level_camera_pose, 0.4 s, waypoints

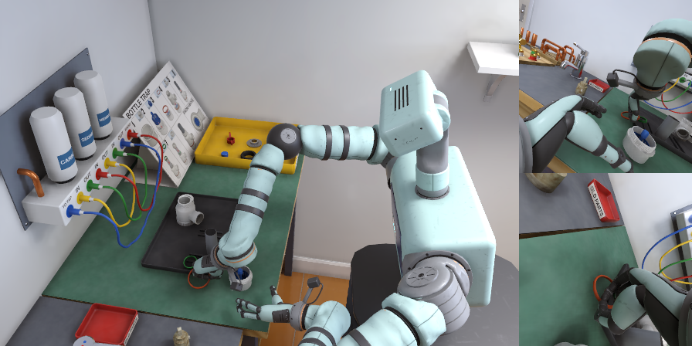R -134 970 840, 8 93 35, -99 4 12, 0, tips 15 32 91, 16 44 92, 5 37 54. L -9 940 755, -44 31 84, 88 0 47, 80, tips 13 7 104, 18 -86 105, 3 -86 105. Base. Camera 991, 0 60 80, 100 0 0
R467743460508593535401504512000t500500500i500500500m500500500 L498735439456531584588500547080t500500500i500500500m500500500 B500500500

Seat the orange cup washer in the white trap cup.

R467745460501594533401497511000t501504499i500496498 L498735439456532584588500547080m500501500
